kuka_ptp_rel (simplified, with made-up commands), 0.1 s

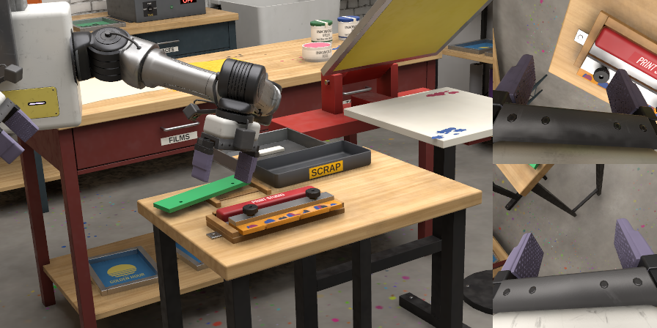R joints 77 20 -63 104 -93 75 2, 492 57 199, 6 63 -77, 98 -19 -9, 94. L joints 61 56 -41 86 -95 100 -126, 564 414 119, 10 -28 -95, -51 81 -29, 94. Torso joints 266. Camera 1976 240 608, -94 15 -32, 17 98 -6

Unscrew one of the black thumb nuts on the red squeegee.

L: PTP_REL {A1 2.85, A2 0.16, A3 -3.67, A4 -1.24, A5 -0.52, A6 0.46, A7 -3.92}
